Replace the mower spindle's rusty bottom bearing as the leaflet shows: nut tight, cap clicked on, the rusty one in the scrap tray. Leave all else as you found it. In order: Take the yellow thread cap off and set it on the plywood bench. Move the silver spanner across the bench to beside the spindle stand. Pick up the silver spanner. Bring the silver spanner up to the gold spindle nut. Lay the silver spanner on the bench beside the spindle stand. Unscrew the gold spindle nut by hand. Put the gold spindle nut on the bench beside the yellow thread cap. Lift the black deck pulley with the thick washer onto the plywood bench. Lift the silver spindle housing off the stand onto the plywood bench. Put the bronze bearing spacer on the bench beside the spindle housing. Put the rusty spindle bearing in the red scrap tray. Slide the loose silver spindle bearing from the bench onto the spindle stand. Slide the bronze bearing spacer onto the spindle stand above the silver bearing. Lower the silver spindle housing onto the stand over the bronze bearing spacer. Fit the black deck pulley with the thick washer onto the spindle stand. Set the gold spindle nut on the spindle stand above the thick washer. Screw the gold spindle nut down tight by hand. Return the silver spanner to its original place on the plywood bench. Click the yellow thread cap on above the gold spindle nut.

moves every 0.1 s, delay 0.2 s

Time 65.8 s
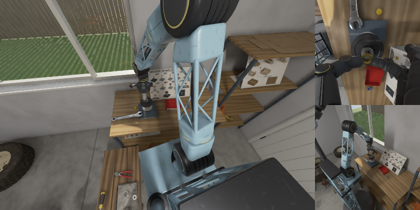C553 R473661392501600500494500600016t500478658i530594676m500518661r470596676e517512324

R451523510502497501500
R450523510502497501500e472520525
R451524510503497501500e471522524
R453526510503497501500
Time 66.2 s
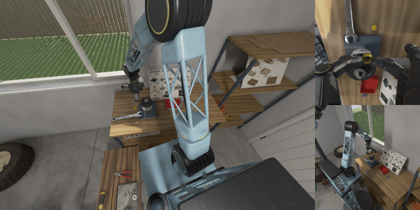C553 R455669396501600502490498600016t500478658i530594676m500518661r470596676e506519334

R459534508
R469540506502498501500
R483543503
R493542501
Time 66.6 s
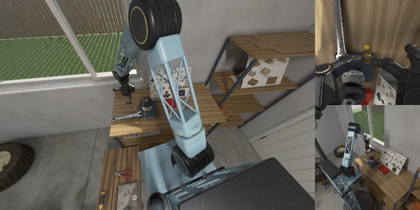C553 R437681400501600504487496599016t500478658i530594676m500518661r470596676e493530343

R499539500
R501537501
R501534500
R501531499
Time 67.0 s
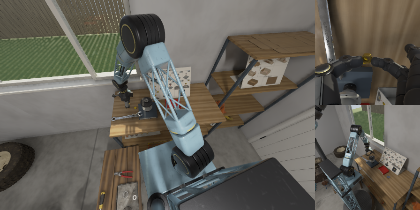C553 R433696400500600505486495599016t500478658i530594676m500518661r470596676e487537348

R500524499500500501500
R500516500
R501507500
hold
